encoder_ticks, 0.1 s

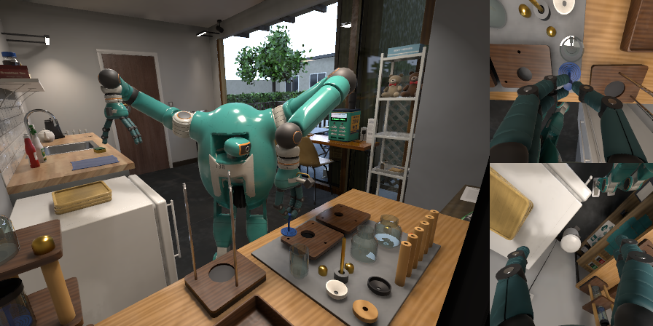R joints 75 126 -43 123 125 -99 -64, 249 -421 1157, 0 -1 -100, 0 100 -1, 126, tips 0 -75 146, 12 74 147, -12 74 147. L joints 120 64 -120 102 -66 61 2, 469 235 966, 0 0 -100, 71 -71 0, 3, tips 0 9 146, 12 -11 146, -12 -11 147. Torso joints 480. Base. Camera 1114 211 1315, -95 -14 -28, -14 99 -5
2897,3480,1553,3442,3473,924,1317,126,0,-75,146,12,74,147,-12,74,147,3416,2778,680,3203,1298,2740,2071,3,0,9,146,12,-11,146,-12,-11,147,480,0,0,2048

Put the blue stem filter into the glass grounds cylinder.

2896,3479,1554,3442,3473,924,1317,126,0,-75,146,12,74,147,-12,74,147,3411,2777,681,3192,1299,2742,2061,0,0,3,144,12,-7,145,-12,-6,145,480,0,0,2048
